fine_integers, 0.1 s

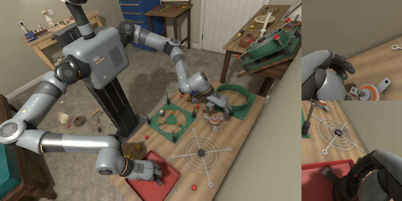R 556 -311 84, 0 0 -100, 84 54 0, 49, tips 16 14 124, 27 80 125, 6 80 125, -13 42 57. L 693 120 90, 0 0 -100, -98 -22 0, 68, tips 16 -5 123, 27 -89 125, 6 -89 124, -13 -40 66. Base. Camera 772 -376 731, -51 47 -72, 80 57 -20
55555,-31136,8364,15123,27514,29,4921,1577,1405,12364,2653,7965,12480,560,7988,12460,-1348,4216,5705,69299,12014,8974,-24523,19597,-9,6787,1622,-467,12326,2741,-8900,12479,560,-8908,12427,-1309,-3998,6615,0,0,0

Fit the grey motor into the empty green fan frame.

55525,-31159,8572,15105,27487,21,3472,2276,5905,10864,2456,5494,11964,560,5700,11734,-1348,4316,5605,69257,12025,9008,-24520,19595,-16,6800,1632,-458,12327,2702,-8922,12477,560,-8926,12429,-1317,-3997,6626,4,0,-2
